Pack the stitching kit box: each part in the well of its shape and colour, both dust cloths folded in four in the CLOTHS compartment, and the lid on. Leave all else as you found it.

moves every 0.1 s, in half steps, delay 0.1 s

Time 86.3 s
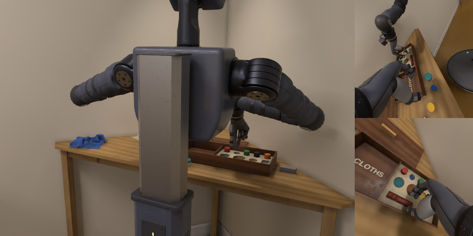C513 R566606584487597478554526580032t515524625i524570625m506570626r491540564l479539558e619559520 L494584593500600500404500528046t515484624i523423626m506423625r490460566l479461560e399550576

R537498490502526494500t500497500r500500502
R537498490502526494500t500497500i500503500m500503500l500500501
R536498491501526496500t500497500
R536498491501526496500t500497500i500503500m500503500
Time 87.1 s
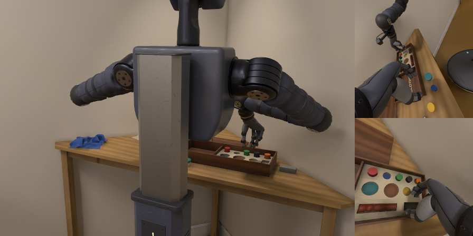C513 R581605580487598485582519554044t515517625i524576625m506576625r491540566l479539559e622559515 L494585593500600500404500528046t515484624i523423626m506423625r490460566l479461560e399550576

R537498490502524494500t500497500m500503500e509494491
R536498491502524494500t500497500i500503500m500503500
R536498491502526494500t500497500i500503500
R534498490501526496500t500497500i500504500m500503500e511488495
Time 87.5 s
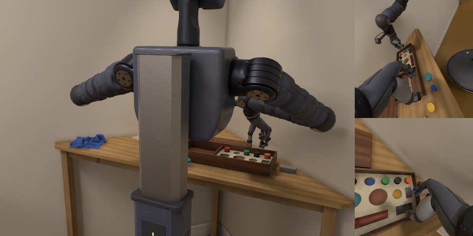C513 R589605578488599489591515538051t515514625i524579625m507580625r491540566l479539559e624558513 L494585593500600500404500528046t515484624i523423626m506423625r490460566l479461560e399550576

R534498490501526496500t500497500e516476499
R536496491502526494500t500497500i500503500m500503500e516472499
R536496491502526494500m500503500e514472498
R536498491501526496500t501496500i500503500m500504500e513474499
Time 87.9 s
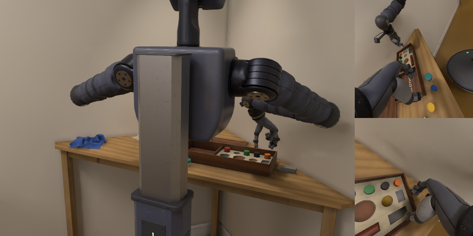C513 R597604576490599493598511519058t514511625i524583625m507583625r491540566l479539559e627554512 L494584593500600500404500528046t515484624i523423626m506423625r490460566l479461560e399550576

R536498491501526496500e513474499
R536496491501526496500t500496500i500504500m500503500e513472499
R536496491501524496500e511472498
R537498490502524494500t500497500i500503500m500503500e511472498
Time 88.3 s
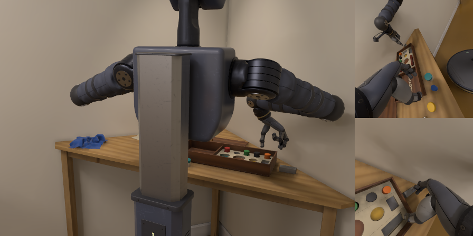C513 R605604574492600495600508499065t515507625i524587625m507587625r491540566l479539559e630548512 L494585593500600500404500528046t515484624i523423626m506423625r490460566l479461560e399550576

R534498490502526494500i500502500e510474500
R534498490501526496500t500497500i500503500m500504500e507478500
R536496491501526496500e507476500
R536496491501526496500t500496500i500503500m500503500e507474500
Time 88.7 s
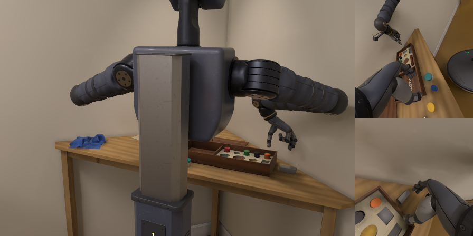C513 R614603572496600498597504477073t515503625i524591625m507591625r491540566l479539559e632542511 L494585593500600500404500528046t515484624i523423626m506423625r490460566l479461560e399550576

R536498491501526496500e506474502
R533502492502524494500t500497500i500503500m500502500e504480501
R529510494502522494500e502492501
R522520494502518497500
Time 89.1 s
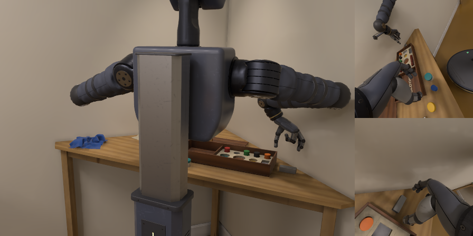C513 R621604570499600500591500459079t515500625i524594626m507593625r491540566l479539559e633538511 L494585593500600500404500528046t515484624i523423626m506423625r490460566l479461560e399550576

R512532497501510498500
R506538499
R502532501
R501520498
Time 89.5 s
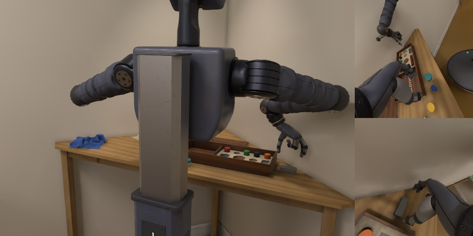C513 R623610569500600500589500455080t515499625i524594626m507594625r491540566l479539559e633540511 L494585593500600500404500528046t515484624i523423626m506423625r490460566l479461560e399550576

hold
R500502500
R500500500
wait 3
R500502500
R500506500
